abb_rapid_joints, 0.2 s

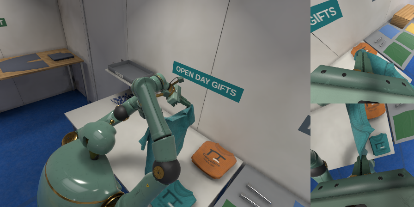R joints 169 20 -84 75 -123 160 -3, 408 -103 475, 31 1 -95, 0 -100 -1, 3. L joints 133 -14 -32 44 85 -109 -149, 649 -95 474, 64 -50 -58, -72 -65 -23, 2. Torso joints 154. Base. Camera -4 -559 997, 56 61 -56, 76 -64 5
T_ROB_R: MoveAbsJ [169.2,20.4,-84.0,75.5,-122.7,159.9,-3.1], vmax, fine, tool0;
T_ROB_R: g_MoveTo 2.6;
T_ROB_L: MoveAbsJ [132.7,-13.5,-31.9,43.8,84.9,-109.0,-149.1], vmax, fine, tool0;
T_ROB_L: g_MoveTo 2.1;
Set_torso [153.6];
Set_base [0.0,0.0,0.0];

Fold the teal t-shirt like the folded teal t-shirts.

T_ROB_R: g_MoveTo 0.0;
T_ROB_L: g_MoveTo 3.6;
Set_base [0.0,-0.1,0.0];
